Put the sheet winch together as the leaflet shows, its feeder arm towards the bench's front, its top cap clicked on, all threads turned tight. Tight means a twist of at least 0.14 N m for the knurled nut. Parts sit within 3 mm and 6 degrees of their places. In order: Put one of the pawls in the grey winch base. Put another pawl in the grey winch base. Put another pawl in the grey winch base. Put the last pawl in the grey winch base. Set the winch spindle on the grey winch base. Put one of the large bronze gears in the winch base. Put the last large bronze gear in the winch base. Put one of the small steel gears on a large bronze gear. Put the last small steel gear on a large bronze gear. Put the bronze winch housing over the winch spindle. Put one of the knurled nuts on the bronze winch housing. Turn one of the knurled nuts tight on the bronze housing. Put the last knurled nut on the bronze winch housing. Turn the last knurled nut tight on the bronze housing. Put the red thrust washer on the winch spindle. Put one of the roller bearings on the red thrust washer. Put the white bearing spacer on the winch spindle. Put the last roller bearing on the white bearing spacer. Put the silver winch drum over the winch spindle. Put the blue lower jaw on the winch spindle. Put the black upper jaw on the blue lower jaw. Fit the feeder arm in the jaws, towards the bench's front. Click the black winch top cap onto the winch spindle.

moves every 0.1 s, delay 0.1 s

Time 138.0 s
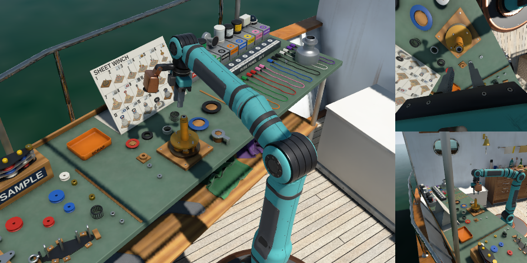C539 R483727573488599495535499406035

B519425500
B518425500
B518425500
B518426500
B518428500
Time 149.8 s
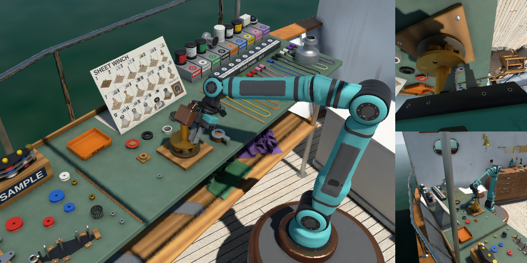C539 R494769564460585464566500425017

R501499500500519500500
R501499500500532500500
R501499500500540500500
R501499500500543500500
R501499500500542500500
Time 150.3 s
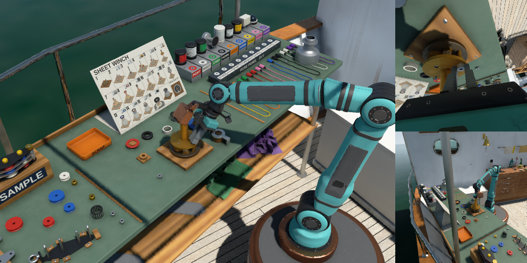C539 R494769564450585483532500405017

R501499500500539500500
R501499500500538500500
R501499500500537500500
R501499500500537500500
R501499500500537500500
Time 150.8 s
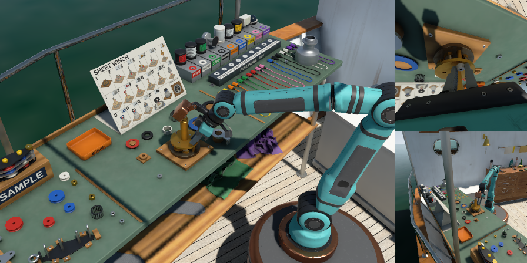C539 R494769564449585515473501404017

R502499500500538500500
R502499500500540501500
R502499500500543501500
R502499500499546501500
R502499500499550500500
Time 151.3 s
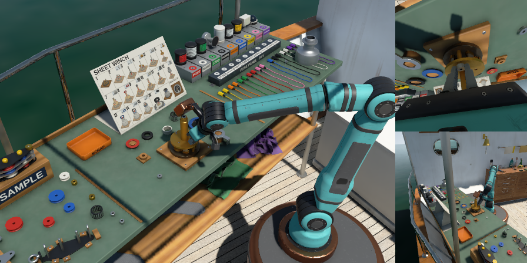C539 R494769564464585539427501432017

R502499500499552501500
R502499500500553500500
R502499500500553501500
R502499500500553500500
R502499500501550501500
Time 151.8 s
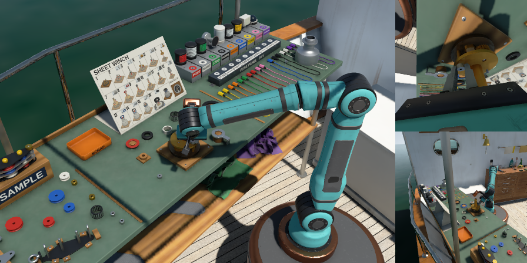C539 R494769564506585552401501511017

R502499500501542500500
R502499500501531500500
R502499500500517500500
hold
hold
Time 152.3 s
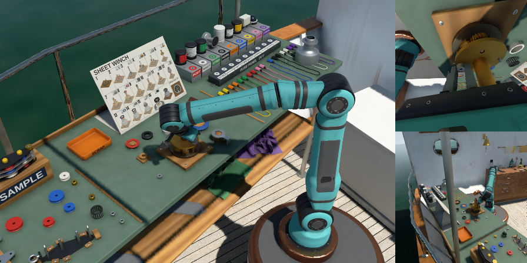C539 R494769564532585543419500559017

R501499500500492500511
R501499500500481500500
R501499500500466501500
R501499499500455501500
R500498499500449501500
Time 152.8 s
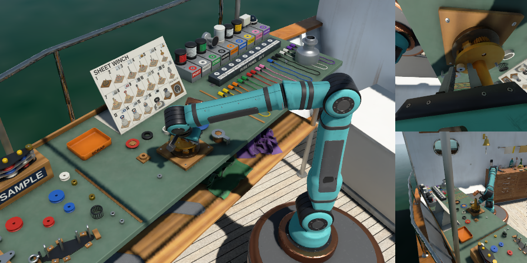C539 R494769564520585549407500536028

R500499499500447500500
R499499499500447500500
R499499499500446501500
R500498499500447501500
R500498499499448501500
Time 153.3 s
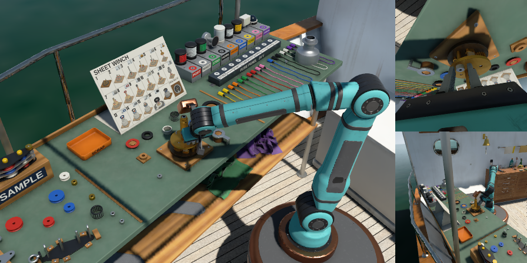C539 R494770564479585548409501458028

R500498498499452501500
R500498499499456502500
R500498499500459502500
R501498499500461501500
R500498499500463501500
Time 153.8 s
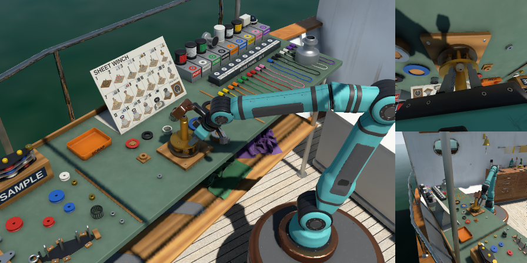C539 R493769564452585523458500409028

R500498499500463501500
R501498499500463501500
R501499499500462500500
R501499499500461500500
R500499499499458500500
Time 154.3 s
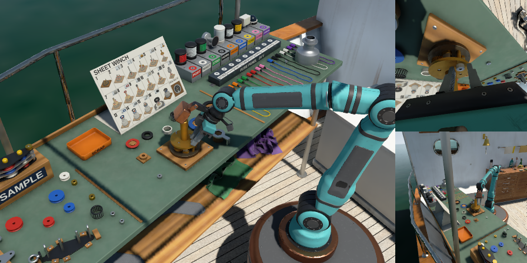C539 R493769564447585497507501400028

R500499498499457500500
R501499499500461500500
R501499499500470500500
R502499499500483500500
R501499499500495499472
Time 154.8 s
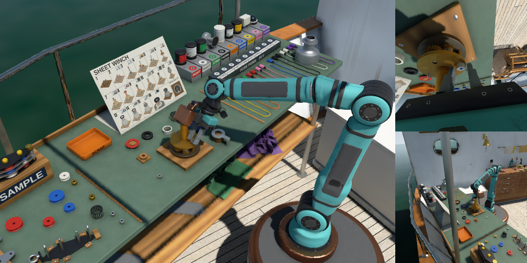C539 R493769563459585466564501423028

R501499499500509499500
R501499500500521500500
R500500501500534500500
R500500501500542500500
R500500501500544500500
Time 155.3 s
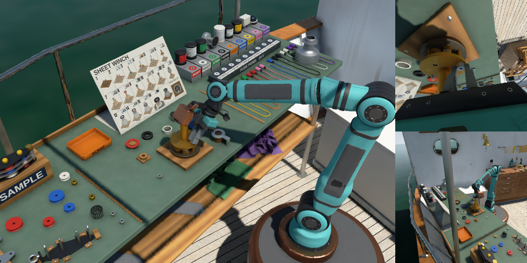C539 R493769563452585477544500410018

R501499501500542500500
R501499501499539500500
R501499501499537500500
R501499501500537501500
R501499501500537501500
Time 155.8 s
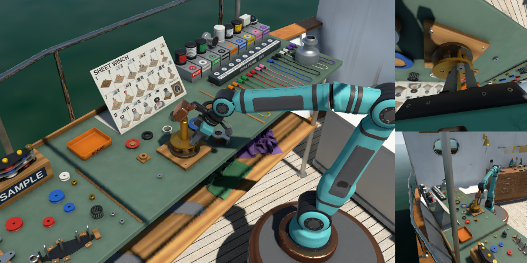C539 R493769564448585509483500402018

R501499501500538501500
R502500501499538500500
R502500501499541500500
R502500501500544500500
R502500501500547500500
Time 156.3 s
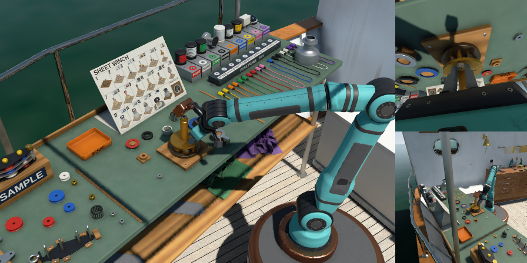C539 R493769565463585537430500428018

R503500501500550501500
R503500501500552501500
R503500501500553501500
R503500501500553500500
R503500501500553500500
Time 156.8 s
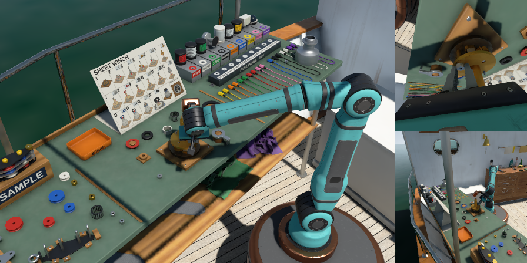C539 R494769565495585553401500490018

R503500500500549500500
R503500500501541500500
R503500500501528500500
R502500500501515500500
hold
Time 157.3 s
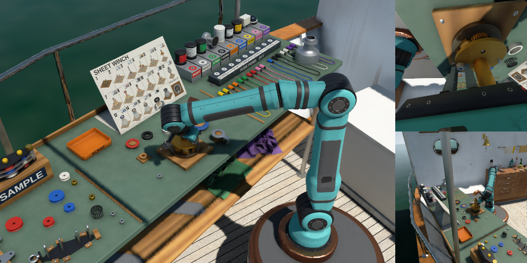C539 R495769565531585544418500557018

hold
hold
R502500500499491500510
R501500501499480500500
R501499501499466501500
R500498500500456501500
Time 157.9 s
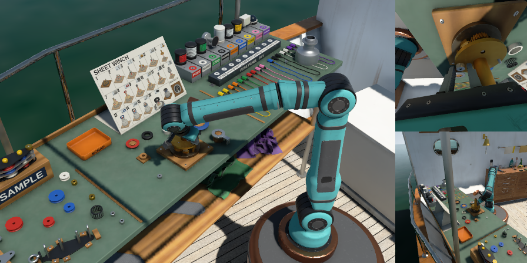C539 R495770565528585545414501552028

R500498500500449501500
R499498499500446501500
R499499499500446501500
R499498499500447501500
R499499499500448501500
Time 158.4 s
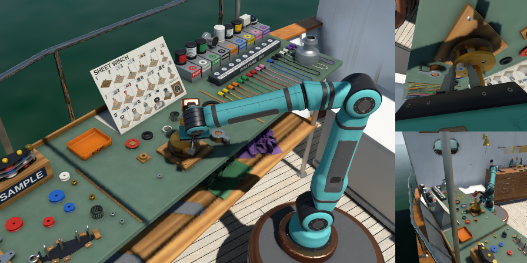C539 R494769565495585552401501489028

R499498499500450501500
R500499498500453501500
R500498498500457501500
R500498498499459501500
R500498498499461501500
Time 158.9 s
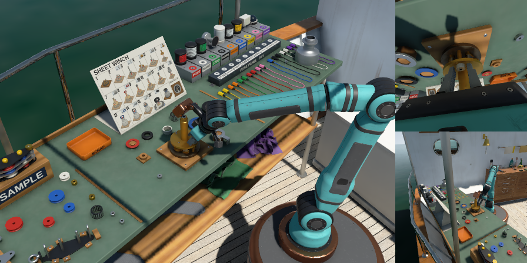C539 R493770565458585532441501419028

R500498498499462501500
R500498498500463501500
R501498498500463501500
R501499498500463500500
R501499498500460500500
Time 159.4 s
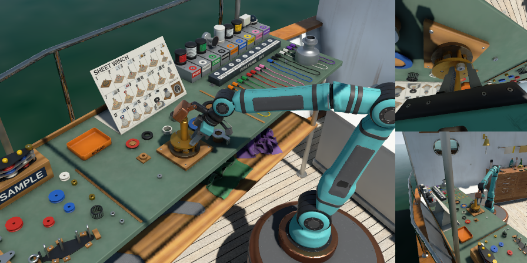C539 R493769564447585503495500400028

R500499498500457500500
R501500498500456500500
R501499498499461500500
R502499498499470500500
R502499499499482500500
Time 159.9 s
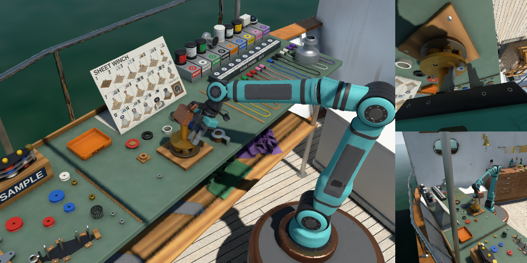C539 R493769563455585472554501416028

R502499499500495500472
R501499500500509499500
R501499500500521499500
R500499500500534500500
R500499501500542500500
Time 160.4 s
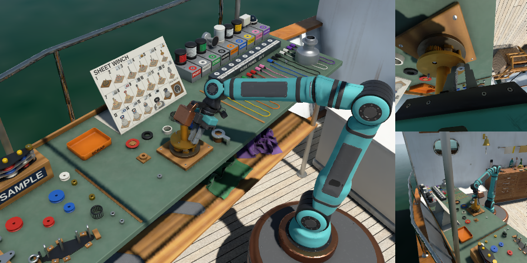C539 R493769563457585469558500419017

R500499501500544500500
R501499501500541500500
R501499501500539500500
R501499501500538500500
R501499501500537500500
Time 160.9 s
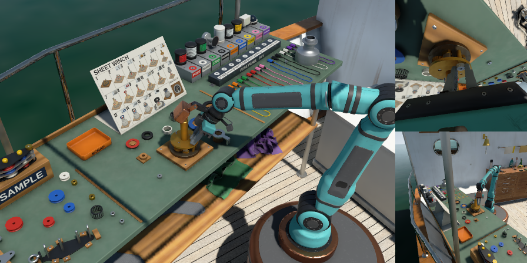C539 R493769564447585500500500400017

R501499501500537500500
R501499501500537500500
R501499501500538500500
R502499501500541501500
R502499501500544501500
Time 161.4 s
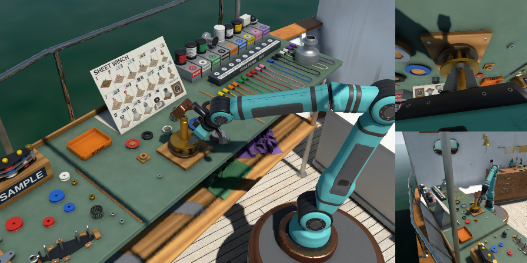C539 R493769564456585529445501416017

R502500501500547501500
R502499501500550500500
R503499501500552501500
R503500501500553501500
R503500501500553501500
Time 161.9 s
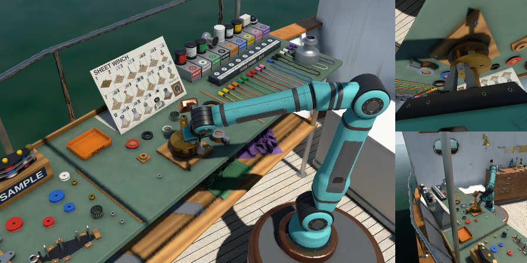C539 R494769565487585551403501474017

R503500501500553500500
R503499500500549500500
R503499500501541500500
R503499500501528500500
R502499500501515500500
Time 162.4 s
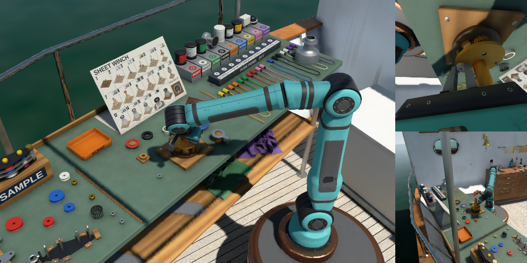C539 R495769565526585546412501548017

hold
hold
hold
R502499500500491500511
R501500501500480500500
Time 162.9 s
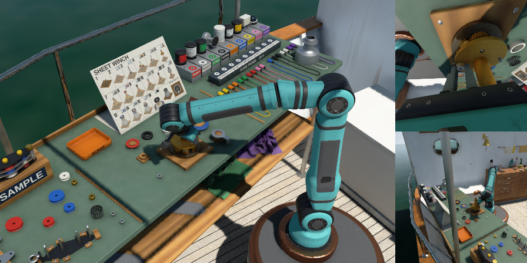C539 R495769565532585543419500559017

R501499501500466500500
R500499500500456501500
R500498500500449501500
R499499499500446501500
R499499500500446500500
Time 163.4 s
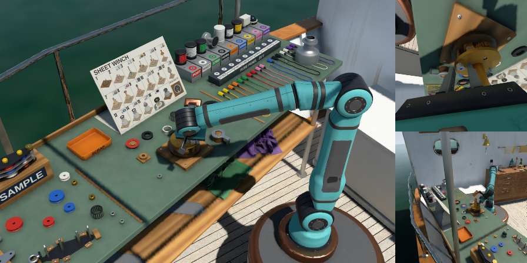C539 R494769565503585553400500506028

R499499499500447500500
R499498499499448501500
R499498498499450501500
R500498498499453501500
R500498498500456501500
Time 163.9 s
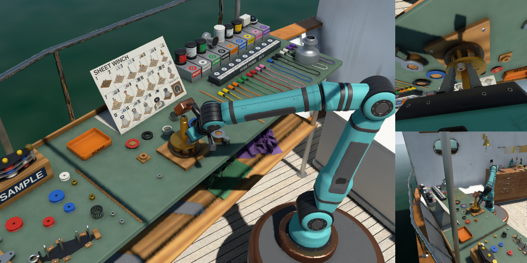C539 R493770565466585539426501433028

R500498498500459502500
R500498498499461501500
R500499498499463501500
R500499498499463501500
R500499498500463501500
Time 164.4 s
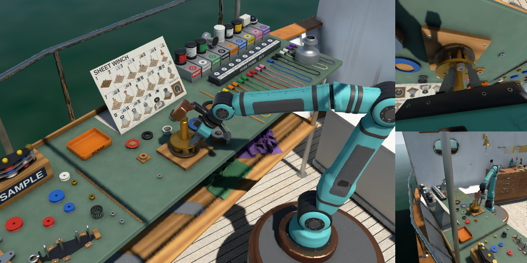C539 R493770564449585512478500402028

R501498498500462501500
R501498498500460500500
R501499498500457500500
R501500498500456500500
R501499498500461500500
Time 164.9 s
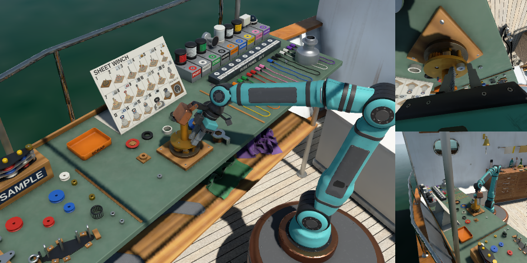C539 R493769564451585480538500407028

R501499498500470500500
R502499498500483500500
R501499499500495499472
R502499500499509499500
R501499500499521499500
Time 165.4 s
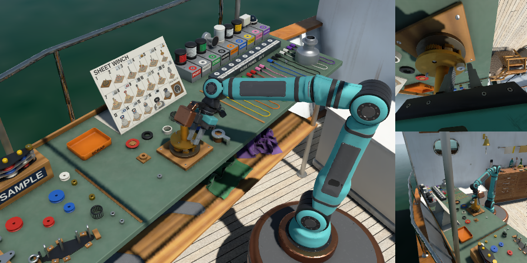C539 R493769563460585466565500424019

R501500501500534500500
R501500501500542500500
R501500501500544500500
R501500501500542500500
R501500501500539500500
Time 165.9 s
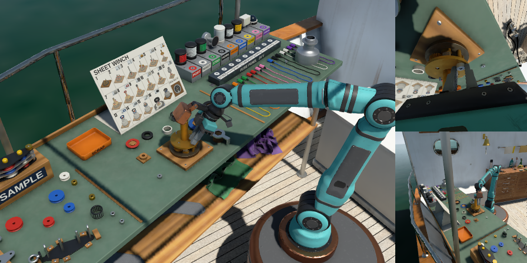C539 R493769564448585491517500402018

R501500501500537500500
R501500501500537500500
R502500501500537500500
R502500501500538500500
R502500501500539500500
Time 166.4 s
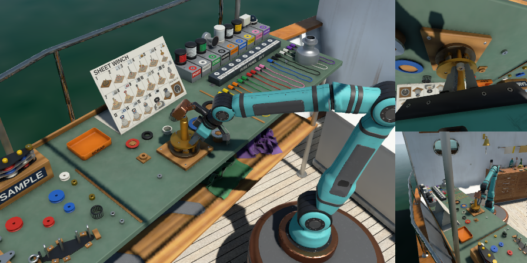C539 R493769564451585521461501408018

R502500501499541500500
R502500501499544500500
R503500501500548500500
R503500501500551501500
R503500501501552501500
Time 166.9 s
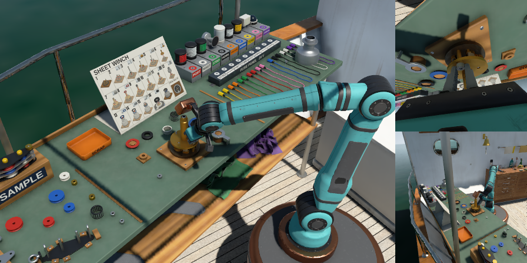C539 R494769565475585546413501451018

R503500501500553501500
R503500500500553501500
R503500500500554501500
R503500500501550500500
R503500500501541500500
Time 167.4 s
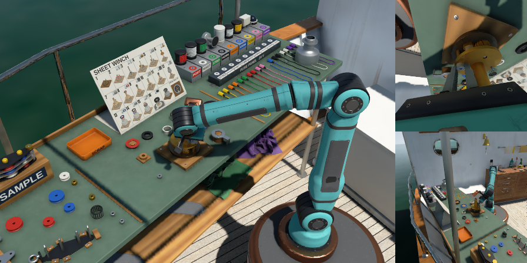C539 R494769565516585550405500530018

R503500500501528500500
R502500500501515500500
hold
hold
hold
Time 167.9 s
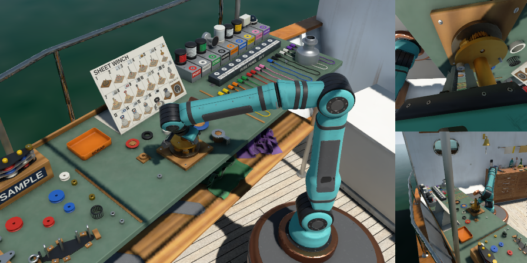C539 R495769565532585543419500559018

R501500500500491500510
R501500500500481501500
R501499500500466501500
R500498500500456501500
R499498500500449500500
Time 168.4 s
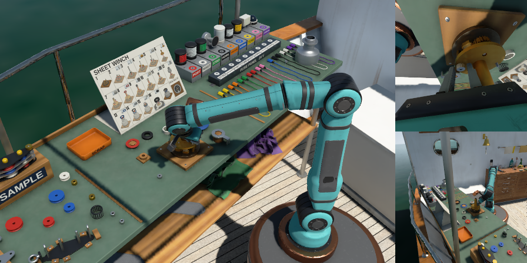C539 R495770565519585549407500536028

R499498500500447501500
R499498500500447501500
R499498500500447501500
R499498499500448501500
R499498498500450501500
